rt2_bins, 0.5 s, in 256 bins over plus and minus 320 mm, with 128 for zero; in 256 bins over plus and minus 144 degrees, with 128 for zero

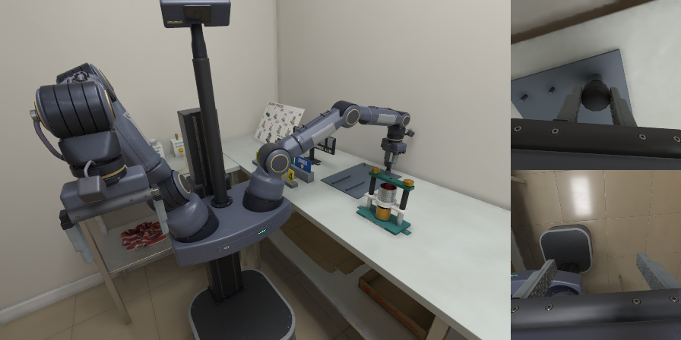R 364 -315 315, 0 0 -100, 0 -100 0, 110. L 171 809 66, 0 0 -100, 94 -35 0, 36. Base. Camera 764 -275 588, -79 44 -43, 51 86 -6

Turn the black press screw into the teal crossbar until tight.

0 128 128 128 128 128 128 0 130 125 150 128 128 131 178 128 128 128
